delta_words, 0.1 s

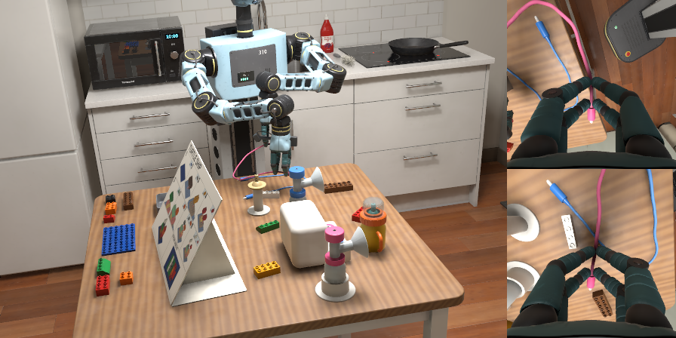R 39 801 1826, -4 100 1, 22 0 98, 0, tips 18 -2 130, 19 14 131, -19 10 132, -19 -8 131. L 13 772 2021, -1 100 0, 15 0 99, 0, tips 19 7 132, 19 -8 132, -19 -9 131, -19 9 131. Base. Camera 880, -3 40 92, 100 6 0

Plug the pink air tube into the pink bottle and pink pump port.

R left 20 up 60 near 5 tipaway 0 close 1t500507497i500488495m500485493r500514493 L right 9 up 25 near 13 tipnear 2 ccw 8 tipleft 2t500487494i500521489m500517492r500483492 B500500500
